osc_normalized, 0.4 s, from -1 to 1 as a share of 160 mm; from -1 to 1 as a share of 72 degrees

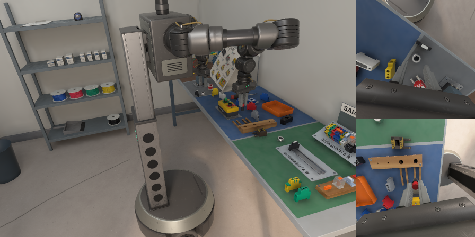R 388 -191 142, 0 0 -100, -99 -17 0, 15. L 356 318 77, 0 0 -100, -34 94 0, 41. Base. Camera -192 -1201 698, 19 86 -48, 96 -26 -8

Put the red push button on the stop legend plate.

[0.032, 0.646, 0.001, 0.000, 0.000, 0.000, 1.00, 0.000, 0.000, 0.000, 0.000, 0.000, 0.000, 0.26, 0.000, 0.000, 0.000]
